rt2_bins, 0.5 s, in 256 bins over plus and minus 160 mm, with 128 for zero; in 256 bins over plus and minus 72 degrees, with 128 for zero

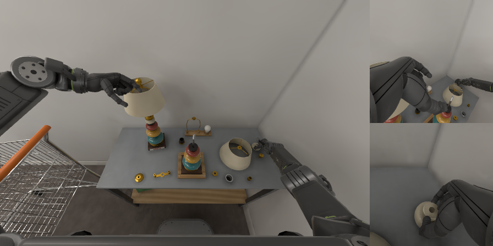R 585 -492 24, 28 24 -93, 66 -75 0, 17, tips 14 17 91, 14 56 92, 5 36 59, -8 34 53, -17 33 48. L 448 165 528, -27 -75 -61, -91 40 -9, 39, tips 13 -4 105, 12 -74 105, 6 -36 62, -8 -34 55, -18 -33 50. Base. Head 0 48. Camera 131 1 756, 67 0 -74, 0 -100 0

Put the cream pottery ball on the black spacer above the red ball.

0 127 128 149 128 128 128 251 128 128 128 128 128 128 128 128 125 128 128 125 128 128 126 128 127 128 128 128 128 131 128 128 128 128 128 128 128 128 128 128 128 128 128 128 128 128 128 128 128 128
